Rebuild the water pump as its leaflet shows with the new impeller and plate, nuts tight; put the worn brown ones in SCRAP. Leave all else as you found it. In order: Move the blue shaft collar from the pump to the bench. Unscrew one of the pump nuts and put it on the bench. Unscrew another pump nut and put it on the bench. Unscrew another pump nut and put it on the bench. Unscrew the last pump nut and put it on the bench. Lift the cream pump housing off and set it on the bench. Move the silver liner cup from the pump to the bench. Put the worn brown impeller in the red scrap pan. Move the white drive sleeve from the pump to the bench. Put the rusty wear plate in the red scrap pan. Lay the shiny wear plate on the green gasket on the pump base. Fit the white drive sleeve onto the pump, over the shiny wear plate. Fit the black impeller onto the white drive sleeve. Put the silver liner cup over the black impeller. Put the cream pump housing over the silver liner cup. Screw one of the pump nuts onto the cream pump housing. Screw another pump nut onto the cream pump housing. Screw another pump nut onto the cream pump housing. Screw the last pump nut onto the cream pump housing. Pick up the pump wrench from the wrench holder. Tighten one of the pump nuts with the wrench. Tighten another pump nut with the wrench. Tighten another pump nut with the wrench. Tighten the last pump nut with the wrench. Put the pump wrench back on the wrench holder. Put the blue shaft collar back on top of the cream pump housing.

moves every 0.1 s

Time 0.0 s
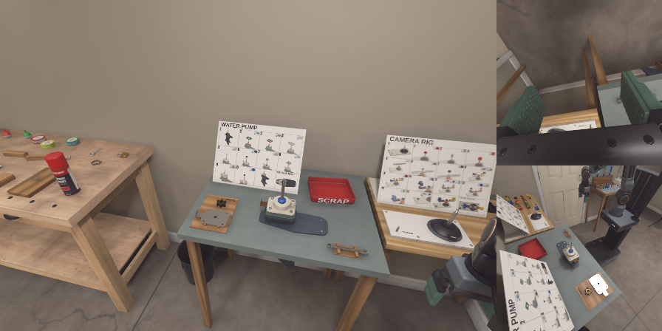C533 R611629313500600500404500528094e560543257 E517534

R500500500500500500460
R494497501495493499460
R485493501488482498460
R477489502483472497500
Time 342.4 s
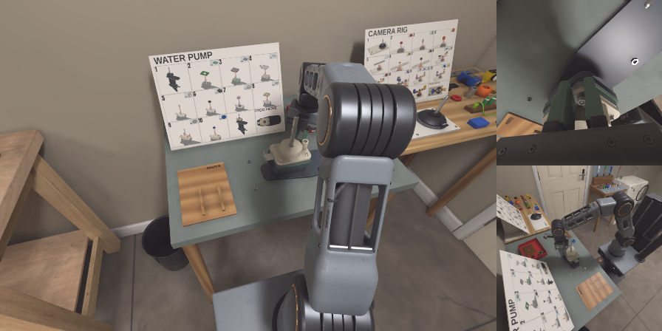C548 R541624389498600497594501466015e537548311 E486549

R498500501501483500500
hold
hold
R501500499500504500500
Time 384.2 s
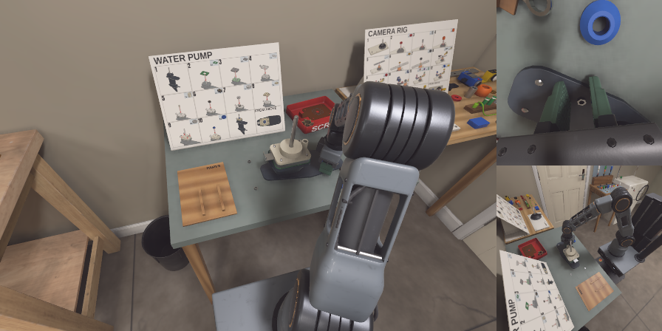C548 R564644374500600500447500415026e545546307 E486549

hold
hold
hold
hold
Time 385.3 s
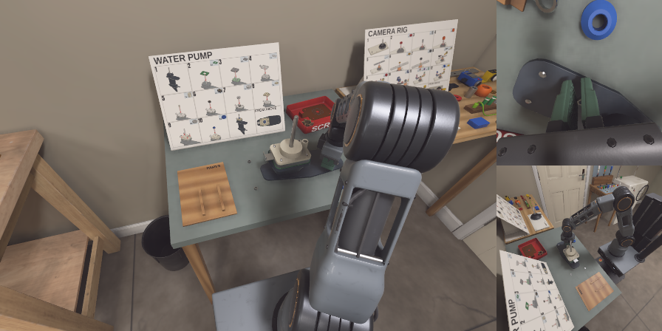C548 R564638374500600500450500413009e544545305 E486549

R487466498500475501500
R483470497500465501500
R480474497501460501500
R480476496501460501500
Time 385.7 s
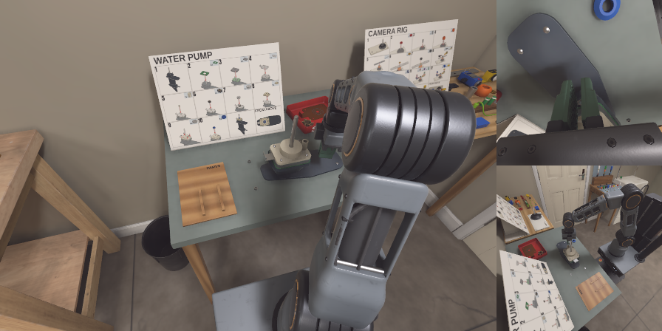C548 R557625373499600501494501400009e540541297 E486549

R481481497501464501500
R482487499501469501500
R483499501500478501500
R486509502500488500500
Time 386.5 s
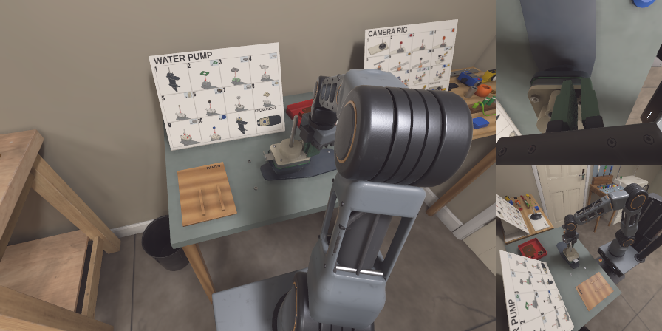C548 R547624373497600501542502409009e538540296 E486549

hold
hold
R501501497499525501500
R501501494499550501500
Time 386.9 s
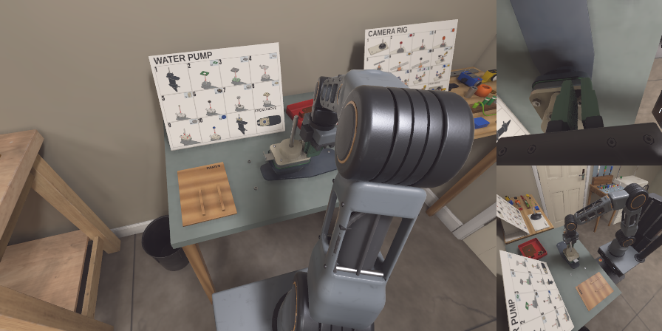C548 R548624372497600501520502402009e538540296 E486549

R500501492498561501500
R498501493497561501500
R497501493497561501500
R495501494498561501500
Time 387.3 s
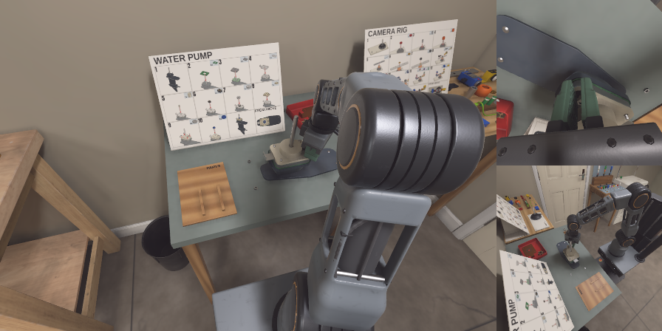C548 R547624369497600502436499423009e537539293 E486549

R494501496498562501500
R493501497497560501500
R494500499498551502500
R495500500499538502500
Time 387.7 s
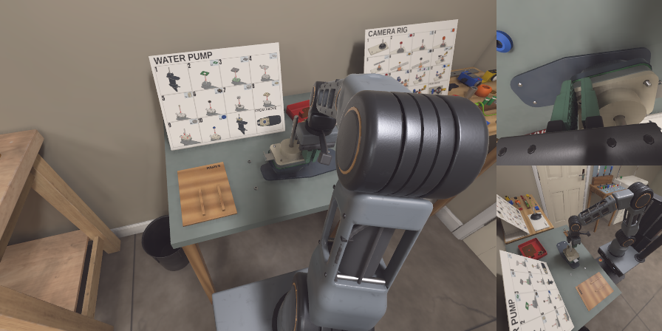C548 R544624367497600502400497491009e537539291 E486549

R497500500499522501500
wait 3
R500499501
R500497501
hold
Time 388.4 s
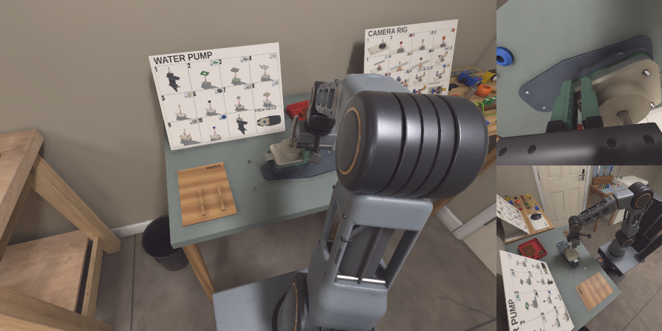C548 R544624367497600501400497503009e536538291 E486549

hold
R500498501
R500499501
hold
hold
R500500501500501500510
R500500501500501500506
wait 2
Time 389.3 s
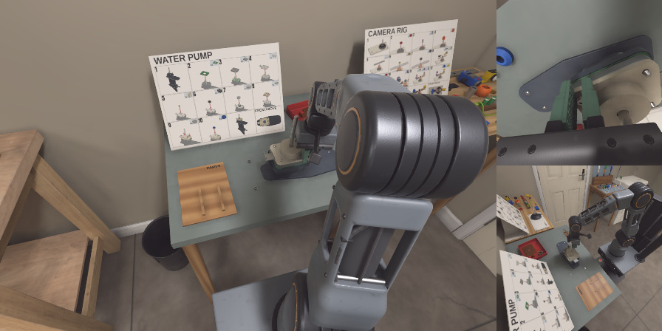C548 R544624367497600502400497503014e536538291 E486549

hold
hold
R502500501500487500500
R504500501501463500500
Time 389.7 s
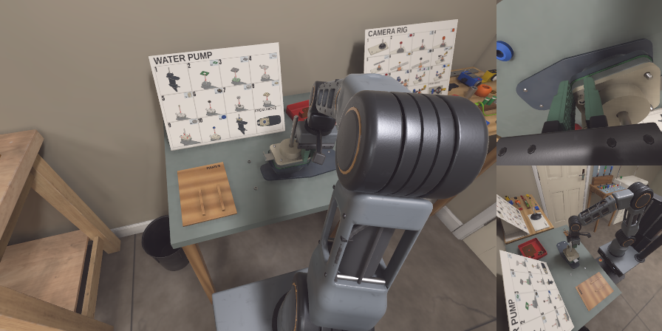C548 R545624368497600502401497490015e536539291 E486549

R506500502501445499500
R507500503502440499500
R506500505502439499500
R505500506502439499500
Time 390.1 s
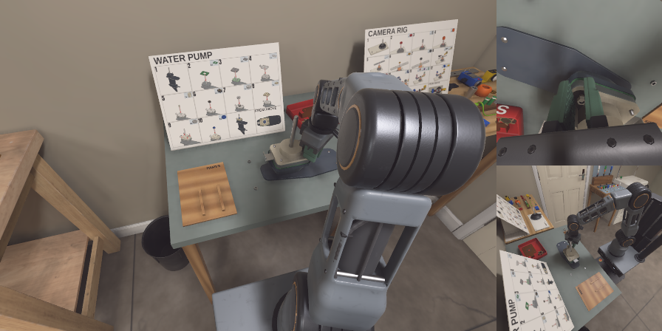C548 R547624369497600501444499417015e537539293 E486549

R503500507502438499500
R502500507502438499500
R500500507502442499500
R496500507502450499500
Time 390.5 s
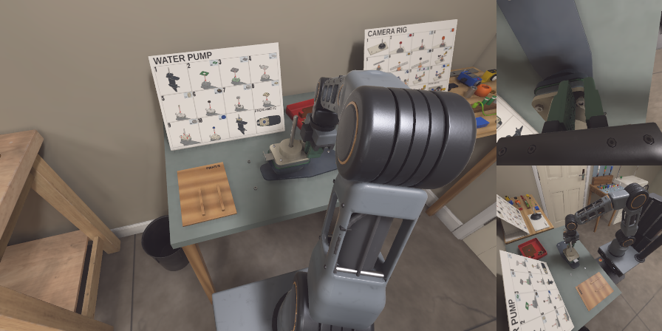C548 R548624372497600501525502403014e538540295 E486549

R497500505501464500485
R498500503501483500500
hold
R498500501
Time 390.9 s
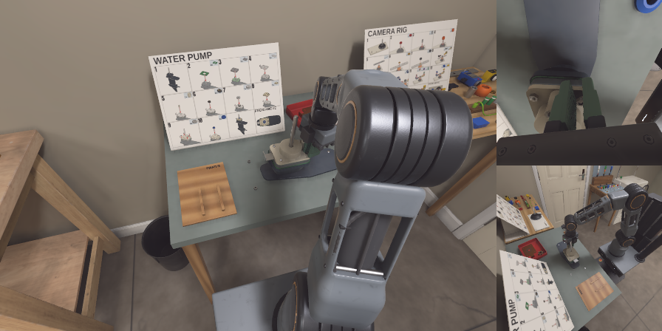C548 R547624373497600502547503412010e538540296 E486549

R499500500500500500500
hold
R500500498499513500500
R500500495498537501500
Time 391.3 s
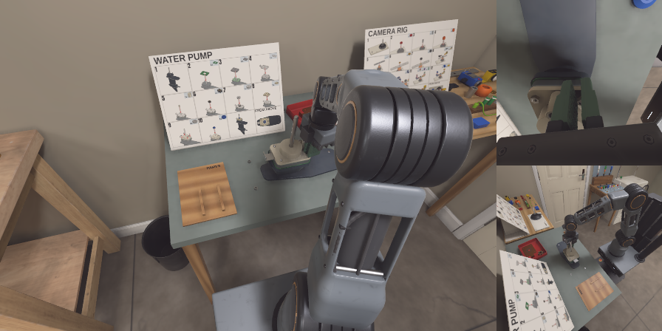C548 R548624372497600501535502406009e538540296 E486549

R500500493498555501500
R499500492498562501500
R497500493498562501500
R496500494498562502500
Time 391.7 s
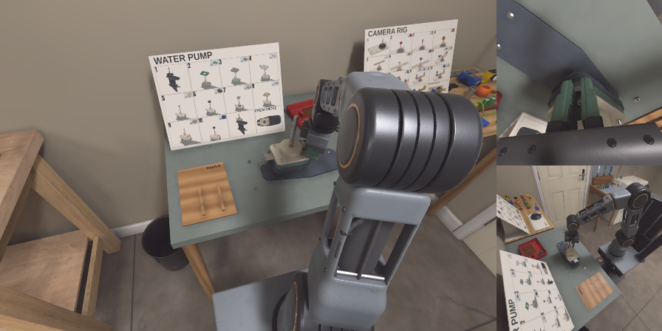C548 R547624369497600501452500412009e537539294 E486549

R494500495498562502500
R493499496498563501500
R493499498498559501500
R493499499498552502500
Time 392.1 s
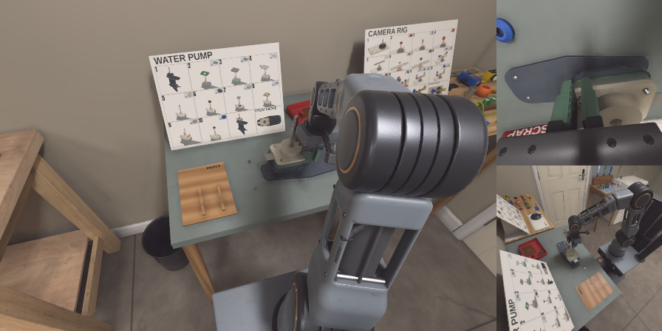C548 R545624367498600501402498479009e537539292 E486549

R495499501499537502510
R498499501500518501506
hold
hold
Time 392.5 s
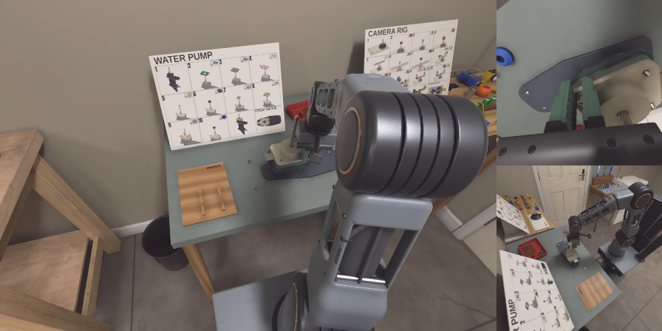C548 R544624367497600501400497503014e536539291 E486549

R500500501
hold
R501500501501487500500
R504500501501464499500
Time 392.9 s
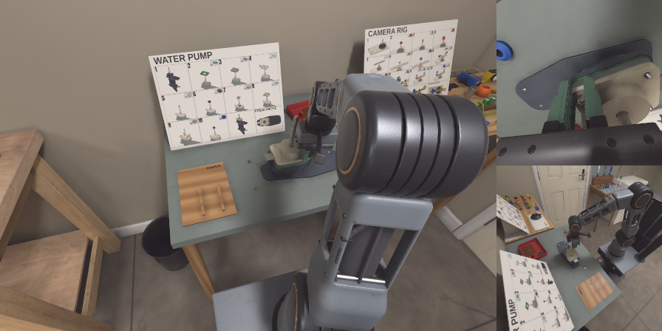C548 R544624368497600502401497489015e536539291 E486549

R506500502501446499500
R506500503502439499500
R506501505502439500500
R505500506502439499500
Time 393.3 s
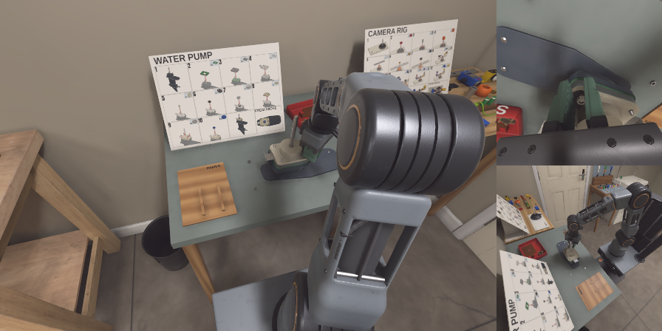C548 R547624369496600501443499418015e537539293 E486549

R504500507502439499500
R502500507502438499500
R499500507502442499500
R496500507502449499500
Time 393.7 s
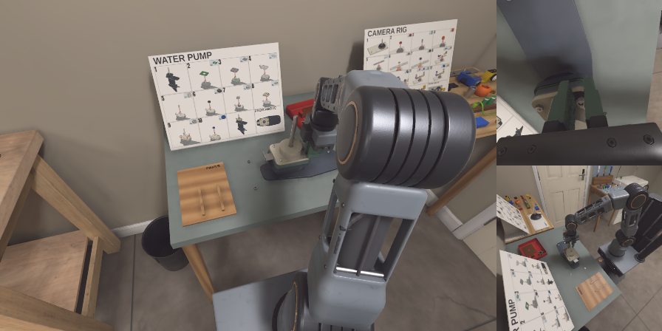C548 R548624372497600501525502403014e538540295 E486549

R497500505502464500485
R499500503501482500500
hold
hold
